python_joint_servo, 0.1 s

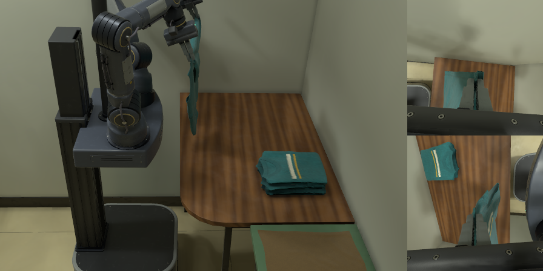R joints -5 0 57 107 151 -81 154, 285 -41 436, 37 -1 -93, -93 0 -37, 4. L joints -26 -26 -12 113 -51 82 -72, 307 378 434, 35 37 -86, 93 0 37, 4. Torso joints 551. Base. Camera 267 -1585 1163, 4 82 -57, 100 -3 3
right.servo_j([-0.079, -0.005, 0.991, 1.869, 2.640, -1.417, 2.691])
right.gripper.move(0.004)
left.servo_j([-0.456, -0.448, -0.208, 1.966, -0.892, 1.434, -1.265])
left.gripper.move(0.004)
torso.move(0.551)
base.move(0.000, 0.000, 0.000)

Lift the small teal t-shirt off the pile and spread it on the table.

right.servo_j([-0.106, 0.020, 1.013, 1.871, 2.644, -1.436, 2.743])
right.gripper.move(0.000)
left.servo_j([-0.447, -0.469, -0.224, 1.973, -0.897, 1.446, -1.300])
left.gripper.move(0.000)
